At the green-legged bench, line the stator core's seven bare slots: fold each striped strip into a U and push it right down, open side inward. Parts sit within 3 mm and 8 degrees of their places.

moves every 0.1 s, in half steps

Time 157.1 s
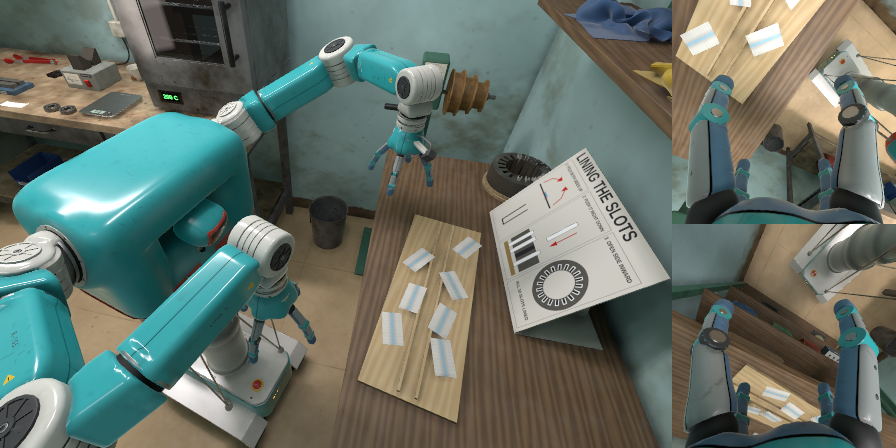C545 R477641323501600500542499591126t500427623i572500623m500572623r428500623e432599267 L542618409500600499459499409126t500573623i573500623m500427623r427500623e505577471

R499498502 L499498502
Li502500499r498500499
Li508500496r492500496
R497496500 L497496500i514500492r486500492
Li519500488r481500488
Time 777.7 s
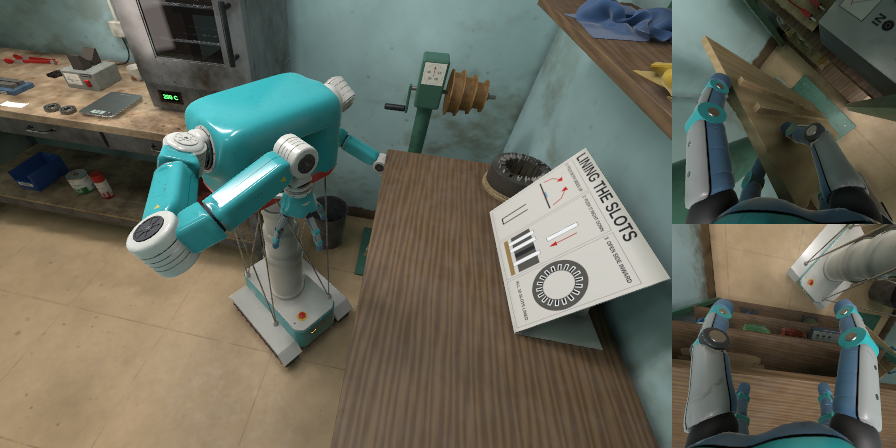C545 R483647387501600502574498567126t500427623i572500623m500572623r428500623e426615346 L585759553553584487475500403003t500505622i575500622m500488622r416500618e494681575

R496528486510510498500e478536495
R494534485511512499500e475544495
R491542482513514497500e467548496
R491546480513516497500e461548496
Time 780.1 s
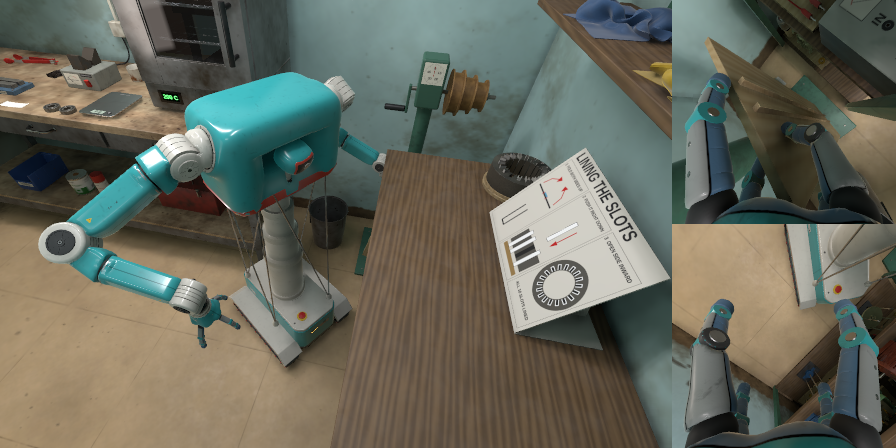C545 R417728368502598522597504477126t500427623i572500623m500572623r428500623e349649375 L585759553553584487475500403003t500505622i575500622m500488622r416500618e494680575

R410526514496508515500e462472531
R418520515497506513500e467474527
R425516515497506513500e471476525
R432512516497504510500e476476522
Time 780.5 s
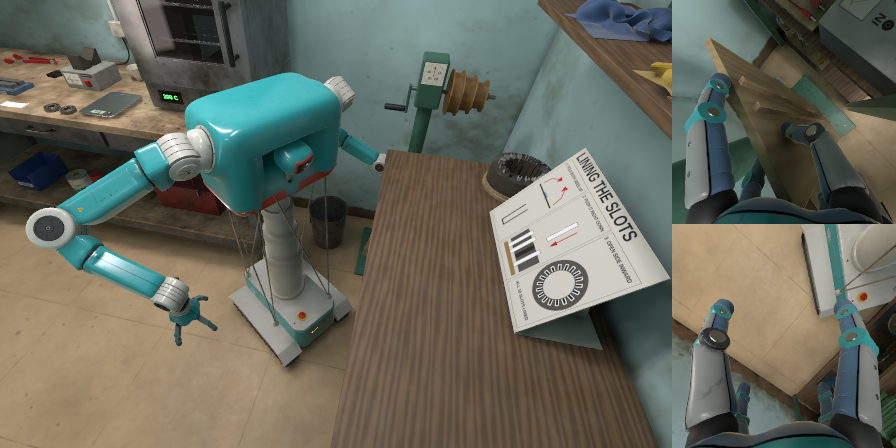C545 R398734372493598520595512471126t500427623i572500623m500572623r428500623e342644382 L585759553553584487475500403003t500505622i575500622m500488622r416500618e494681575

R442508514498502509500e482480519
R449506512498502509500
R458502510499502507500
R470500508499500504500
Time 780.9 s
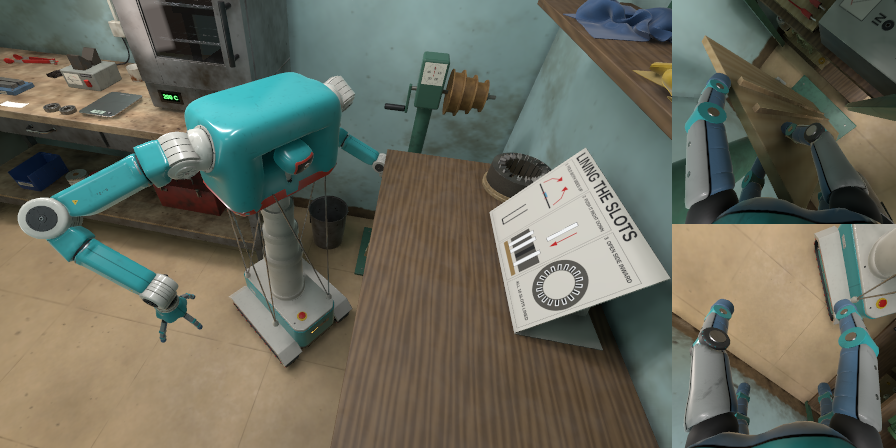C545 R385736375487597518593519469126t500427623i572500623m500572623r428500623e338639385 L585759553553584487475500403003t500505622i575500622m500488622r416500618e494680575

R478500508499500504500
R487500503
R494500501
hold
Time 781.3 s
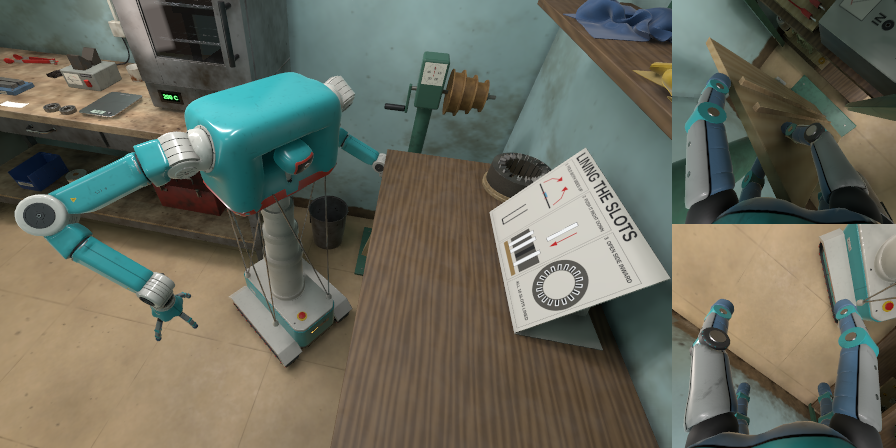C545 R382736376485597518593520469126t500427623i572500623m500572623r428500623e337637385 L585759553553584487475500403003t500505622i575500622m500488622r416500618e494680575

hold
hold
R500498500 L500494497 B500500501
R501498498 B501500503
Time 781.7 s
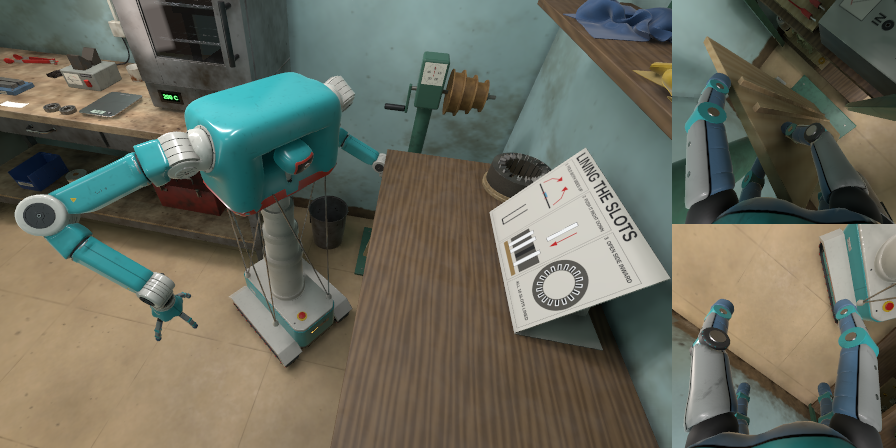C545 R381736376485597518593520469126t500427623i572500623m500572623r428500623e337638385 L585759553553584487475500403003t500505622i575500622m500488622r416500618e494681575

R504498498500498500500 B501500505
R507498495 B501500508
R507498495500498500500 L500494497500502500500 B501500510
R505498497500498500500 L501494496 B501500511
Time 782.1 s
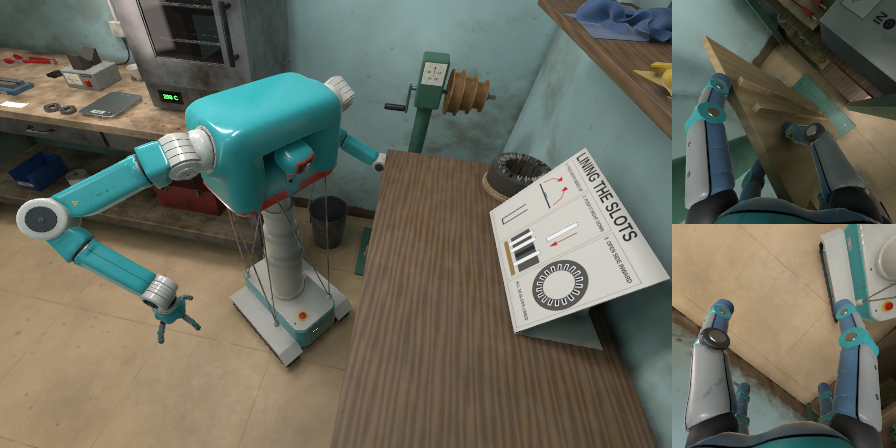C545 R385736373484597517594520471126t500427623i572500623m500572623r428500623e340638383 L584759554553584487476500403003t500505622i575500622m500488622r416500618e494681575

R505498497 L504494493498502499500 B501501512
L505494488500504500500 B502501513
R503500500500498500500 L508494484501506498500 B502501514
R504500498 L509494479 B502501515
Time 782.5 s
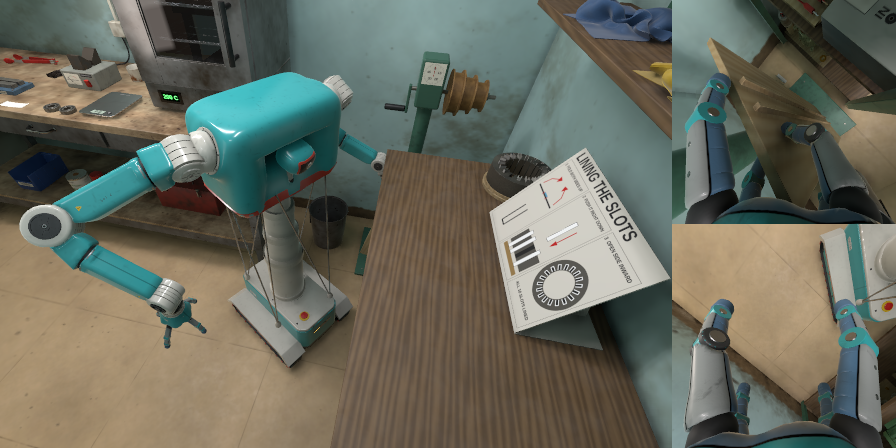C545 R390736370483597516595521476126t500427623i572500623m500572623r428500623e344639378 L584759556553584488477500403003t500505622i575500622m500488622r416500618e492681576

L508494481500504500500 B503501516
R503498497 L509494479500506500500 B503501517
R505498497 L512494476500508500500 B503501518
R503498500 L510494475500506500500 B503501519
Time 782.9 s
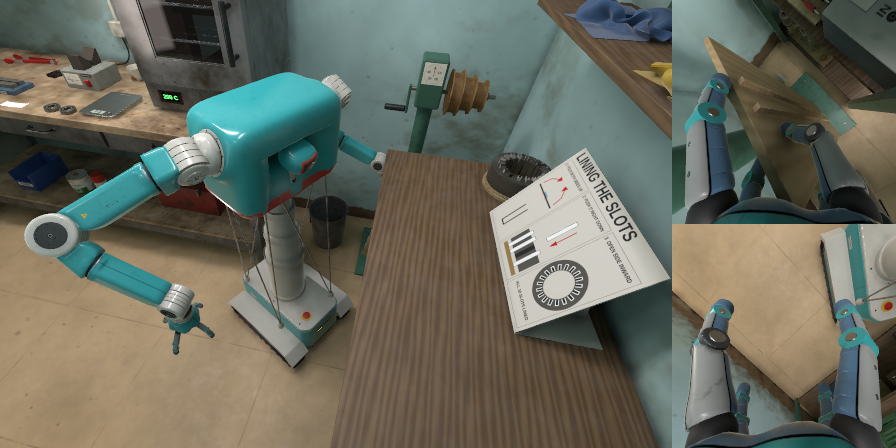C545 R397736366482597515596520481126t500427623i572500623m500572623r428500623e350640371 L583759556553584488478500403003t500505622i575500622m500488622r416500618e491682576

R503498500500498500500 L513494475500506500500 B503502520
R504498498 L515494473500508500500 B503502521
R504498498 L513494472500508500500 B503502522
L516492469500508500500 B503502522
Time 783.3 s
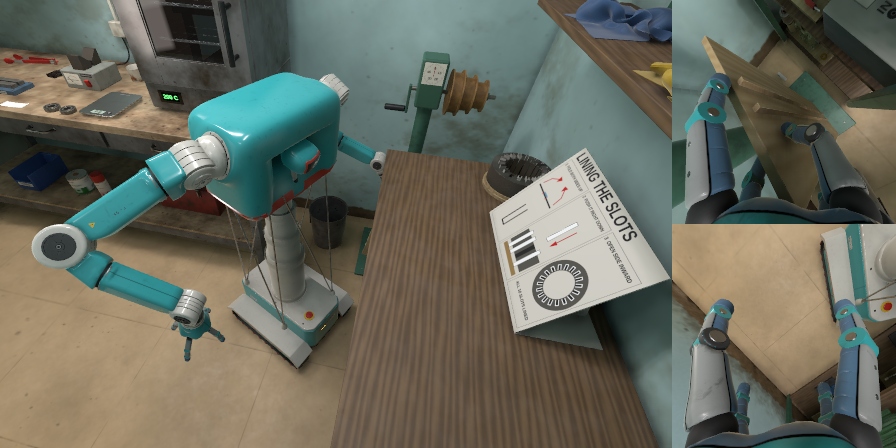C545 R406736361481597514597521487126t500427623i572500623m500572623r428500623e358641364 L582759557553584488479500402003t500505622i575500622m500488622r416500618e489684576

R503498500 L517492467501508498500 B504503523
L517494467501508498500 B504503523
R503498500 L518496463498510499500 B503503522
L521494463498510499500 B503503523
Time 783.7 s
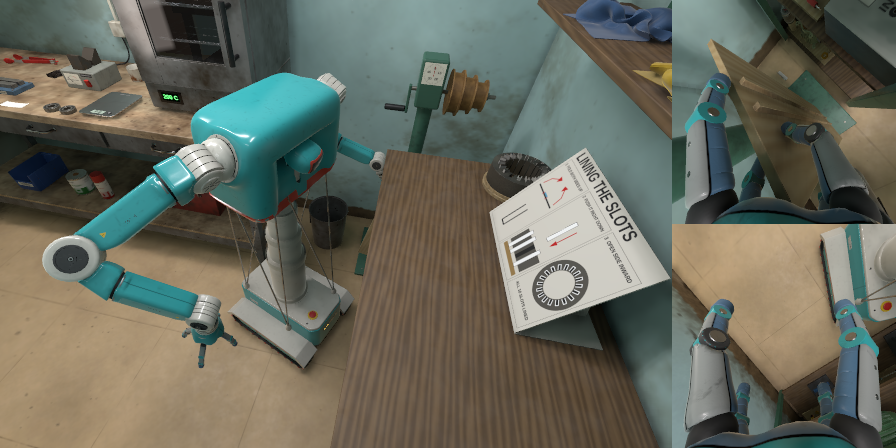C545 R416736357480597513598521494126t500427623i572500623m500572623r428500623e368641357 L582759558553584489479500402003t500505622i575500622m500488622r416500618e487686575

R502498501 L519492464500510500500 B504504525
R504498498500498500500 L519494464500510500500 B503504524
L521494463500510500500m500534470 B503504524
L519492461500508500500 B503504524
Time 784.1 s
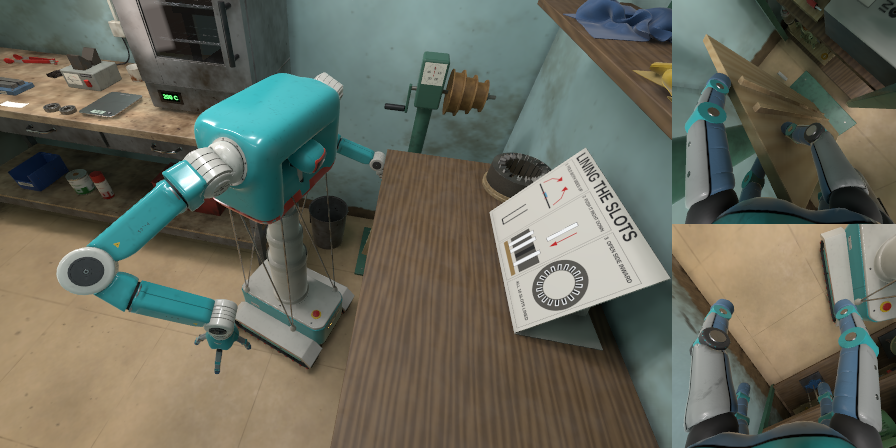C545 R427736353479597511598520503126t500427623i572500623m500572623r428500623e379641349 L582759558553584489479500402003t500505622i575500622m500488622r416500618e486688575

R500498503 L521494463500510500500 B502505524
L519494461500510500500 B502505525
R499500502 L517494464501510498500 B503506525
R503498500 L521494463500510500500e525504495 B503506524
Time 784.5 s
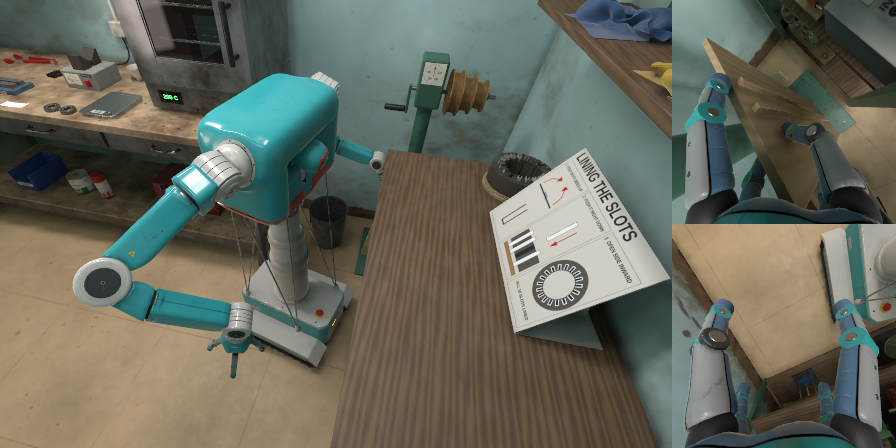C545 R437736351479597509597520510126t500427623i572500623m500572623r428500623e390641343 L581759558553584489480500402003t500505622i575500622m500488622r416500618e485690574

R502498501 L522494461498510499500e527504496 B502506523
L521492463500508497500e525506495 B502507523
R497498503 L519494464500508500500e525506492 B502507523
R499498502 L520494467500510500500 B502508522
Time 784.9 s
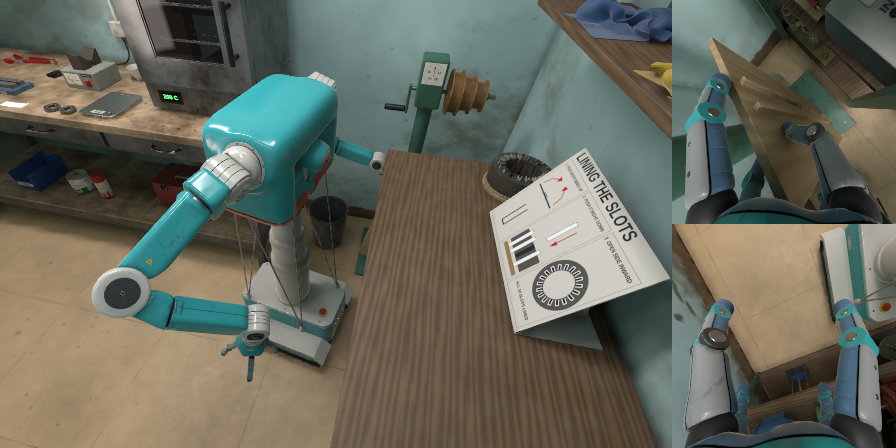C545 R446736349478597508597520516126t500427623i572500623m500572623r428500623e401642337 L582759558553584489480500402003t500505622i575500622m500488622r416500618e485691573

R496498502 L520492467500510500500 B502508522
R496498502 L517492467500508500500 B502508521
R497498503500502500500 L518494468500508500500 B502509519
L517496470501508498500 B501509519
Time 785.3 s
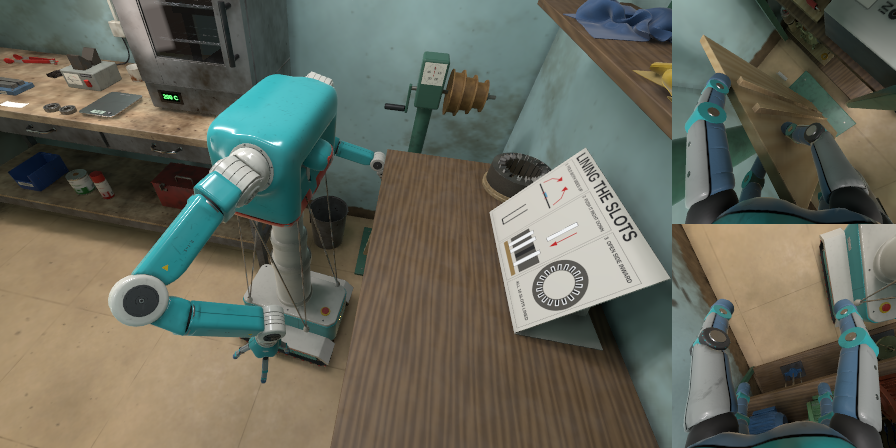C545 R456736348477597507595521522126t500427623i572500623m500572623r428500623e410641333 L582759557553584489479500402003t500505622i575500622m500488622r416500618e485692572

R496498502 L517494470501508498500 B501510518
R496498502 L516492472498508499500 B502510518
R497498503 L512494476500508500500 B502511516
R496498502500502500500 L516492474500506500500 B501511513
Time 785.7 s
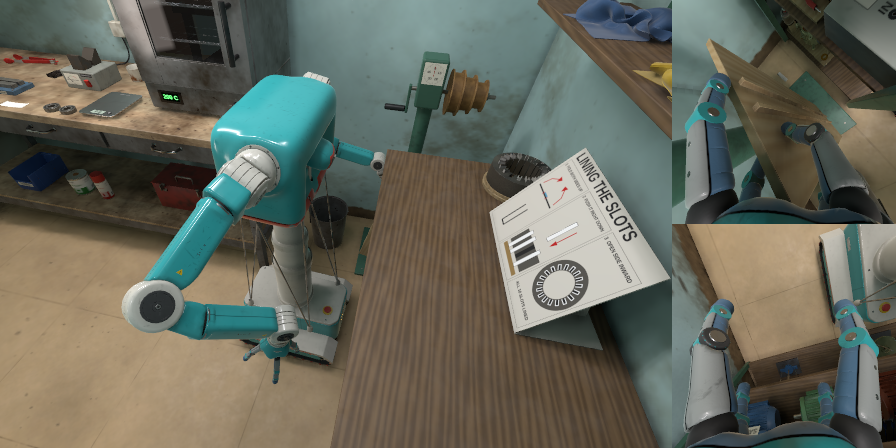C545 R463736348477597506594521527126t500427623i572500623m500572623r428500623e418641330 L583760557553584488479500402003t500505622i575500622m500488622r416500618e485693571

R492498501 L513492475500506500500 B501512513
R492498501 L511492478500506500500 B501512513
R496498502 L510494482500506500500 B501513511
R496498502500502500500 L508494484 B501513510
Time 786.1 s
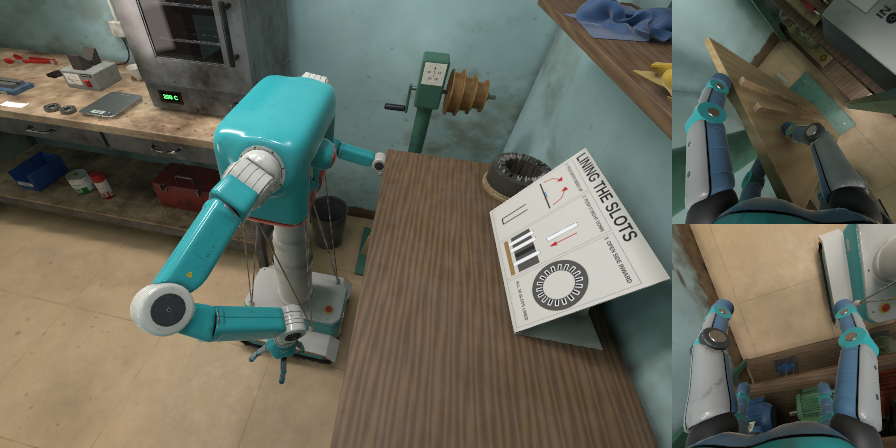C545 R467736348477597505593521529126t500427623i572500623m500572623r428500623e423641328 L583759556552584488478500402003t500505622i575500622m500488622r416500618e486693570

R493498502 L507492485500504497500 B501513508
R493498502 L506492487500504497500 B500514507
R494498501 L506494489500504500500 B500514505
R493498502501502498500 L504494493 B501514505
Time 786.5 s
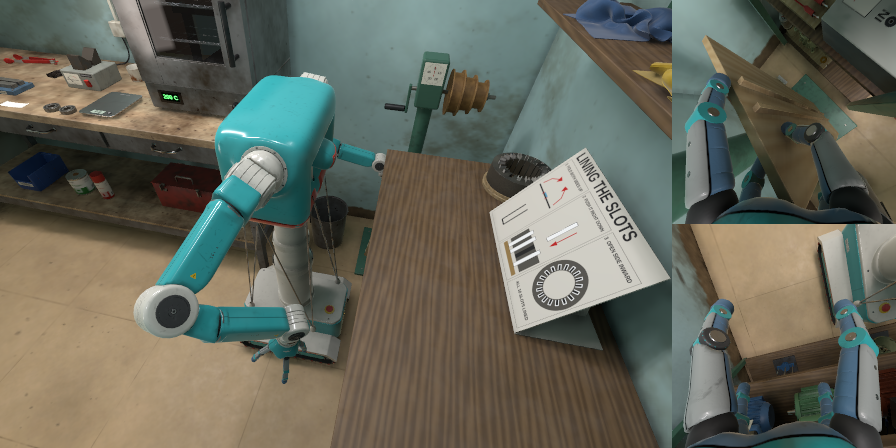C545 R468736348477597505593521530126t500427623i572500623m500572623r428500623e425640327 L584759555553584487477500403003t500505622i575500622m500488622r416500618e486694569

R494498501 L502494494 B500514503
R492498501 L502492491500502500500 B501514501
R489498501500502500500 L498492490501504498500 B503515500
R496498499 L494496495 B506515497
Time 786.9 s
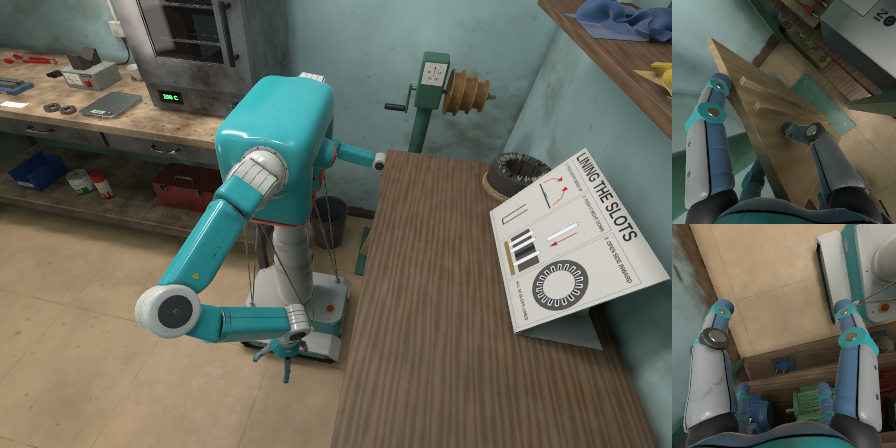C545 R469736348477597505593520530126t500427623i572500623m500572623r428500623e427639327 L584759555553584487476500403003t500505622i575500622m500488622r416500618e486694569

R496498499 L488494495 B510514496
R492498501500502500500 L481494497500502500500 B512514492
R487498500 L481492495 B513515488
R484498500500502500500 L481492495498504499500 B513515487
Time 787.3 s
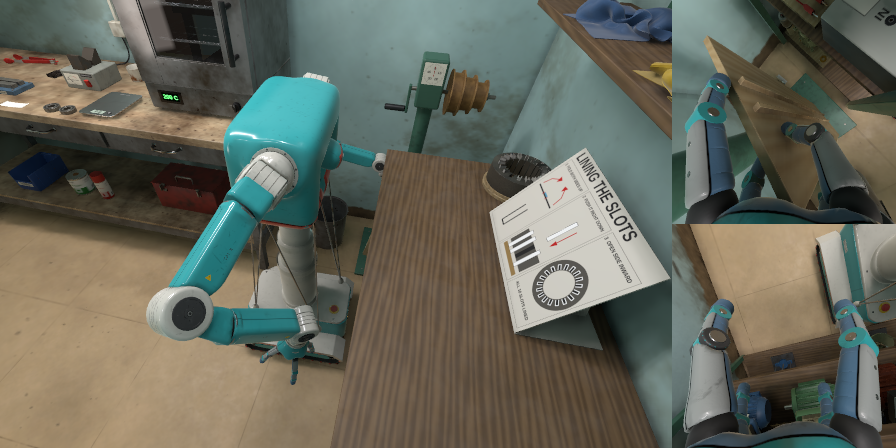C545 R474736347477597505593520530126t500427623i572500623m500572623r428500623e433638325 L584759555553584488477500403003t500505622i575500622m500488622r416500618e486694569

R490498500500502500500 L484494494 B512515484
R490498500e489500504 L485494496 B510514484
R493498499500502500500 L488494495 B508514484
hold
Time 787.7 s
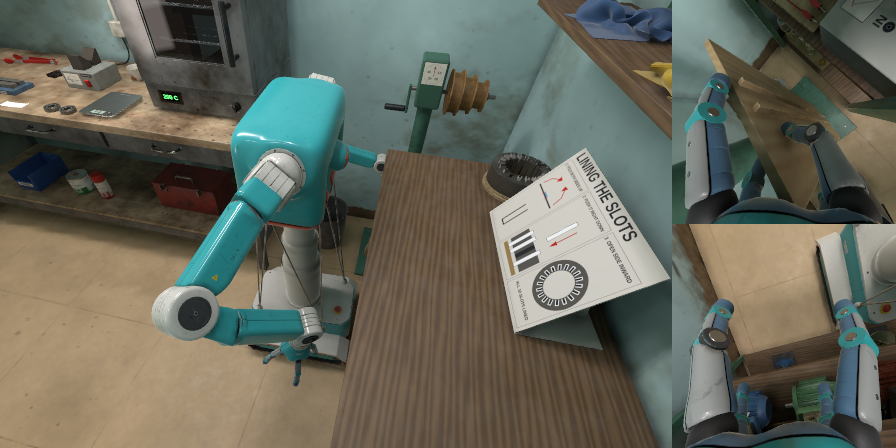C545 R476736347477597505594521529126t500427623i572500623m500572623r428500623e435638325 L586759553553584486475500403003t500505622i575500622m500488622r416500618e488694568

R500498500 L495492503
R506498499500498500500 L492492506
R514498499500496500500 L487494513500496500500
R514498499500496500500 L490494512
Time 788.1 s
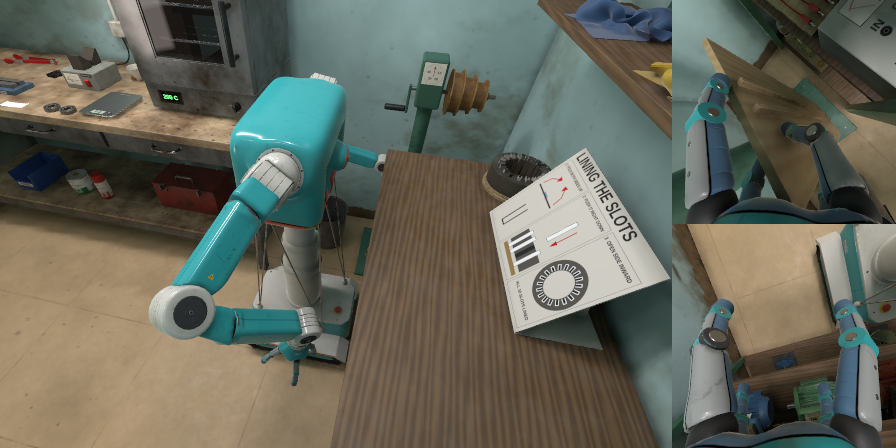C545 R476736347477597506594521528126t500427623i572500623m500572623r428500623e434639326 L586759552553584486474499403003t500505622i575500622m500488622r416500618e489694569

R507498498 L491494508
hold
R501498498 L496494502
hold
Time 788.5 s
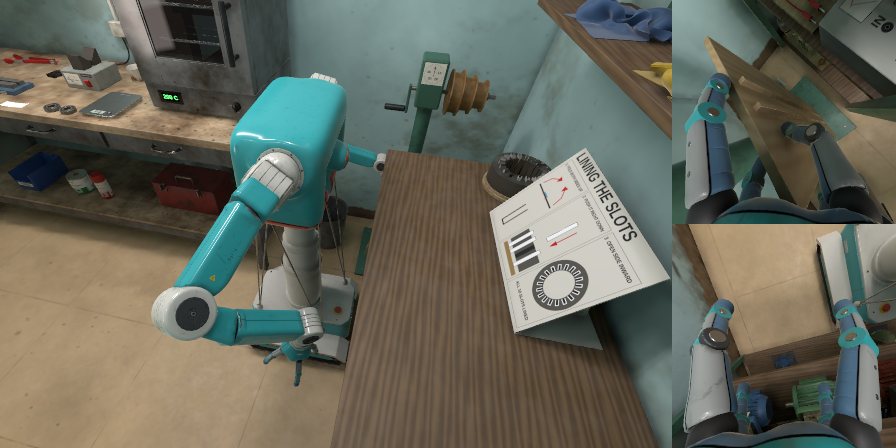C545 R477736346477597505594521529126t500427623i572500623m500572623r428500623e434640326 L585759553553584486475499403003t500505622i575500622m500488622r416500618e488693569

hold
B500500500
R500500500
R500504500e504504498 L499492502e497506503
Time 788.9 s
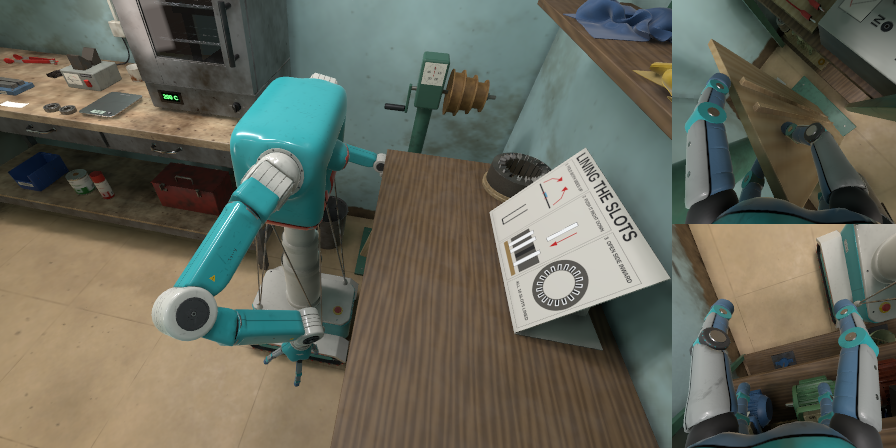C545 R477736346477597506594521529126t500427623i572500623m500572623r428500623e434640326 L585759553552584486475499403003t500505622i575500622m500488622r416500618e488693569

R498510499e507506495 Le496512505
R498516499e507510495 Le495516506
R499520502e505516497 Le495518506
R497524500e505520497 Lt500476481m500534471e494522508
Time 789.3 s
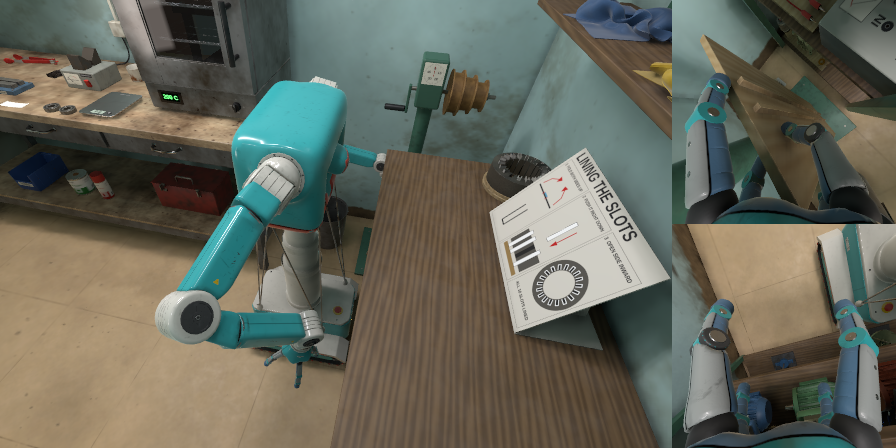C545 R477739346477597505594521529126t500427623i572500623m500572623r428500623e436642325 L585759553553584486475499403003t500505622i575500622m500488622r416500618e487697570

R498528499e508524496 L498492499e494526508
R500530500e508528496 Le494528511
R500534500e508532496 Le495530512
R500538500e508534496 L499492502e495532512
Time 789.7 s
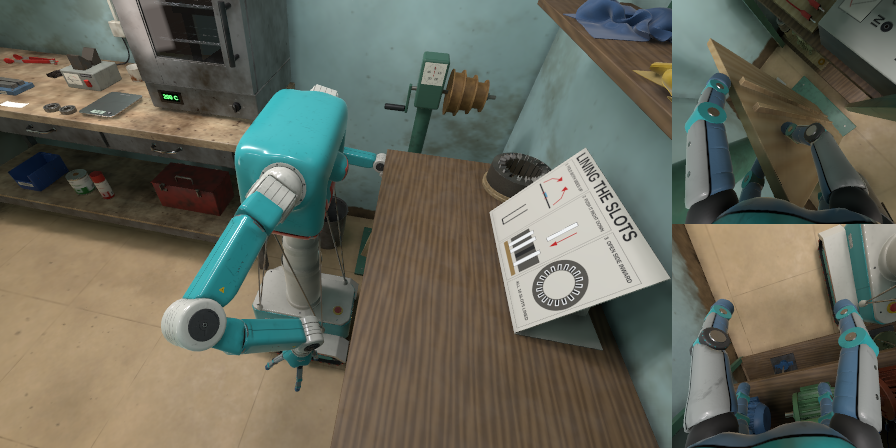C545 R477746346477597505594521529126t500427623i572500623m500572623r428500623e437648325 L585759553552584486475499403003t500505622i575500622m500488622r416500618e486703572

R500540500e508536496 Le497534513
R498540499e508536496 Le500534513
R497540500e508536496 Le500534513
R497542500e508538496 Le501534511
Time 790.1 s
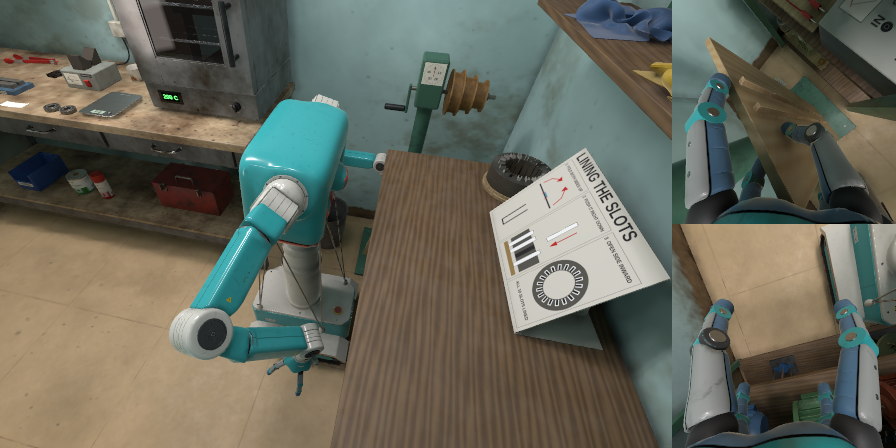C545 R477757346477597505594521529126t500427623i572500623m500572623r428500623e439656324 L585759553552584486475499403003t500505622i575500622m500488622r416500618e486710575

R500542500e510538498 Le501534511
R500540500500500500500e511536496 Le503532513
R500538500e511534496 Le503532513
R498536499e511532496 Le505532512
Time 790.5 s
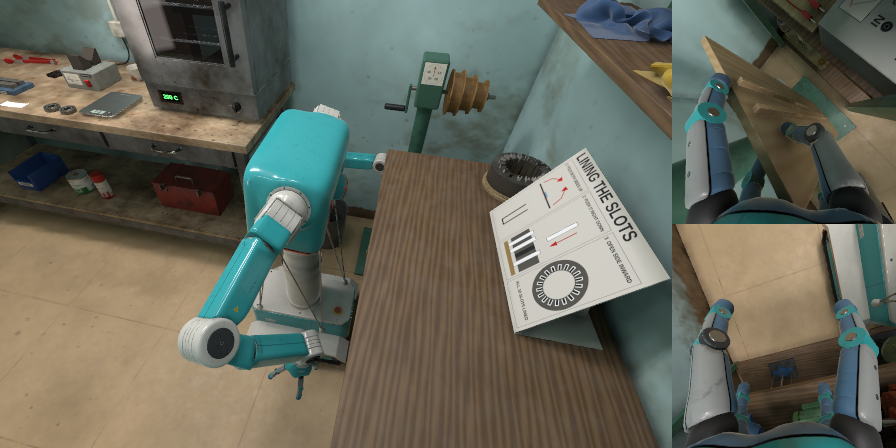C545 R477766346477597506593521529126t500427623i572500623m500572623r428500623e441663323 L585759553553584486475499403003t500505622i575500622m500488622r416500618e486717577

R498534499e511528496 L499494502e505532512
R500530500e511526496 L499496502e505528512
R500526500e508522496 Le505522509
R500520500e507518498 Le505518507
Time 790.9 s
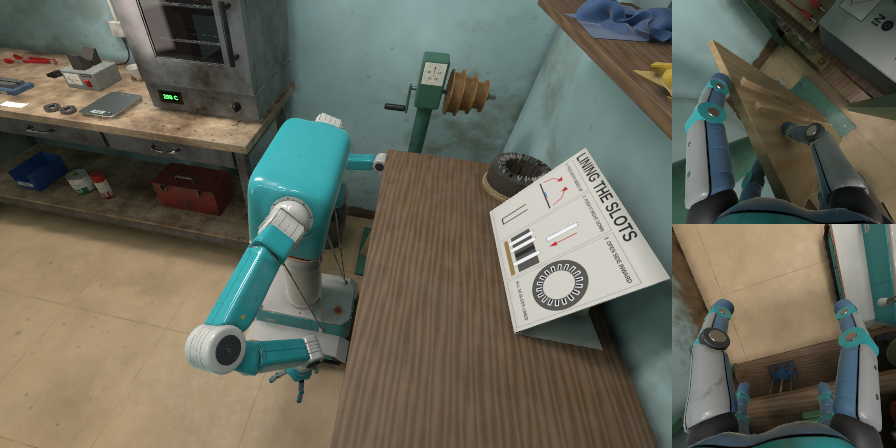C545 R477773346477597505593521529126t500427623i572500623m500572623r428500623e443669322 L585759553553584486475499403003t500505622i575500622m500488622r416500618e488723579

R500516500e507514498 L498496499e503514505
R500512500e507510498 Le502512504
R500508500e507508498
hold
